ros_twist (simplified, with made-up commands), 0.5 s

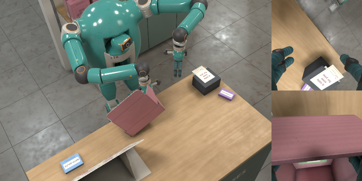R 540 -22 114, 18 0 -98, 98 2 18, 102, tips 0 -60 146, 12 59 147, -12 58 147. L 437 221 167, 0 0 -100, -81 58 0, 92, tips 0 56 145, 12 -54 147, -12 -54 147. Base. Camera 1451 -442 1459, -59 23 -77, 45 89 -8

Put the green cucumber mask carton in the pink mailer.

right_twist: {linear: {x: -0.133, y: -0.211, z: 0.046}, angular: {x: 0.00, y: 0.27, z: 0.00}}
right_gripper: {position: 0.109}
right_thumb: {thumb_x: 0.000, thumb_y: -0.004, thumb_z: -0.002}
right_index: {index_x: 0.000, index_y: 0.002, index_z: -0.001}
right_middle: {middle_x: 0.000, middle_y: 0.003, middle_z: 0.000}
left_twist: {linear: {x: 0.000, y: 0.000, z: 0.000}, angular: {x: 0.00, y: 0.00, z: 0.00}}
left_gripper: {position: 0.093}
left_thumb: {thumb_x: 0.000, thumb_y: 0.000, thumb_z: 0.000}
left_index: {index_x: 0.000, index_y: 0.000, index_z: 0.000}
left_middle: {middle_x: 0.000, middle_y: 0.000, middle_z: 0.000}
cmd_vel: {linear: {x: 0.000, y: 0.000}, angular: {z: 0.000}}
